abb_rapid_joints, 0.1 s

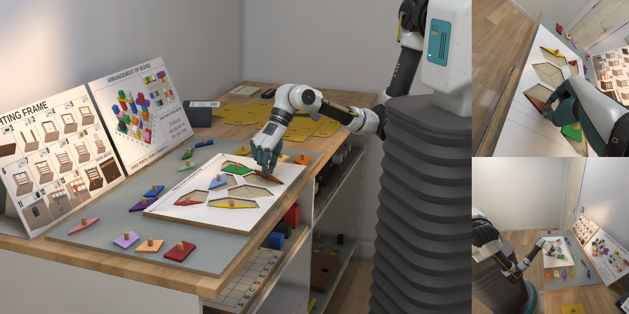R joints 3 9 114 25 -82 -30, 436 -223 913, 4 -7 -100, 82 57 -1, 1, tips 15 35 124, 16 57 125, 7 45 63, -10 42 56, -22 42 51. Torso joints 452. Base. Camera 1011 1347 1567, -27 -90 -34, -96 29 0
MoveAbsJ [2.6,9.2,113.6,24.8,-81.9,-30.2], vmax, fine, tool0;
g_MoveTo 0.9;
Set_thumb [15.1,35.1,124.2];
Set_index [15.9,57.4,125.4];
Set_middle [6.7,44.7,62.9];
Set_ring [-10.4,42.4,55.8];
Set_little [-22.2,41.7,50.7];
Set_torso [451.6];
Set_base [0.0,0.0,0.0];

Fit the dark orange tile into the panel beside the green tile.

MoveAbsJ [2.5,11.8,112.6,29.4,-80.8,-28.5], vmax, fine, tool0;
g_MoveTo 0.0;
Set_thumb [15.9,42.7,122.1];
Set_index [17.0,49.9,123.0];
Set_middle [6.7,44.6,62.7];
Set_ring [-10.6,42.6,55.6];
Set_little [-21.6,41.8,51.4];
Set_base [-0.1,0.0,0.0];
